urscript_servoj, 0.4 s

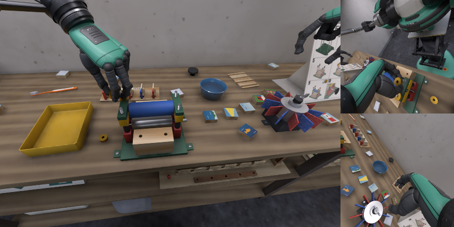R joints 116 83 -77 88 103 -83 -18, 498 -454 244, 0 0 -100, 91 42 0, 57, tips 15 11 125, 24 82 126, 6 83 126, -10 40 66, -21 40 59. L joints 117 42 -93 91 140 -89 -75, 439 86 190, -1 -1 -100, 61 79 -1, 18, tips 15 -29 124, 24 -60 125, 5 -63 126, -10 -43 56, -22 -42 51. Torso joints 204. Base. Head -7 36. Camera 162 -11 394, 69 -10 -71, -12 -99 2
servoj([2.0194, 1.4506, -1.3496, 1.5302, 1.7953, -1.4489, -0.3066]) # right
rq_move(104) # right
set_thumb([0.015, 0.011, 0.125]) # right
set_index([0.024, 0.082, 0.126]) # right
set_middle([0.006, 0.083, 0.126]) # right
set_ring([-0.010, 0.040, 0.066]) # right
set_little([-0.021, 0.040, 0.059]) # right
servoj([2.0495, 0.7249, -1.6190, 1.5915, 2.4408, -1.5532, -1.3029]) # left
rq_move(207) # left
set_thumb([0.015, -0.029, 0.124]) # left
set_index([0.024, -0.060, 0.125]) # left
set_middle([0.005, -0.063, 0.126]) # left
set_ring([-0.010, -0.043, 0.056]) # left
set_little([-0.022, -0.042, 0.051]) # left
set_torso([0.204])
set_base([0.000, 0.000, 0.0000])
set_head([-0.1215, 0.6211])

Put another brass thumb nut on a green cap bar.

servoj([2.0162, 1.4544, -1.3517, 1.5334, 1.7970, -1.4450, -0.3078]) # right
rq_move(103) # right
set_thumb([0.015, 0.010, 0.125]) # right
servoj([2.0191, 0.6854, -1.6187, 1.5989, 2.4426, -1.5871, -1.3955]) # left
rq_move(245) # left
set_thumb([0.014, -0.041, 0.121]) # left
set_index([0.023, -0.056, 0.124]) # left
set_middle([0.006, -0.055, 0.123]) # left
set_ring([-0.010, -0.044, 0.056]) # left
set_little([-0.021, -0.042, 0.051]) # left
set_torso([0.206])
set_base([0.000, 0.000, -0.0001])
set_head([-0.1233, 0.6210])
